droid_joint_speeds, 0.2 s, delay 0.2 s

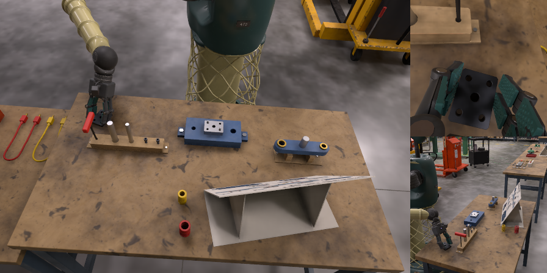R joints 103 107 64 130 50 65 63, 510 -624 895, 46 -26 -85, -50 -87 -1, 56. Torso joints 664. Camera 1292 -349 1744, -60 12 -79, 13 99 6

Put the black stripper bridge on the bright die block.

[0.07, -0.13, 0.12, 0.18, 0.41, -0.14, -0.75, 0.59, 0.000]
